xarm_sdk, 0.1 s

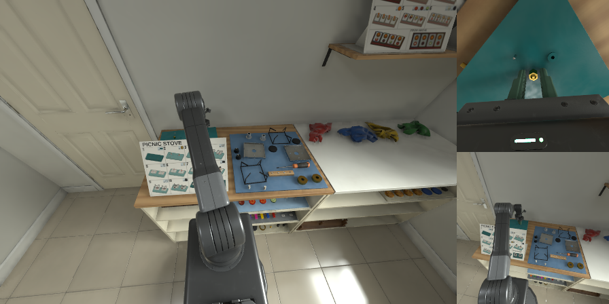R 779 81 66, 0 0 -100, -57 -82 0, 23. Base. Head -6 46. Camera -87 -8 759, 69 -8 -72, -11 -99 0
arm.set_servo_cartesian([778.6, 81.3, 66.1, -179.9, 0.1, -34.5])
arm.set_gripper_position(179)
base.move(0.0, 0.0, 0.0)
head.move(-6.2, 45.9)

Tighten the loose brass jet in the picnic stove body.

arm.set_servo_cartesian([778.5, 81.5, 66.2, -179.7, 0.1, -34.6])
arm.set_gripper_position(71)
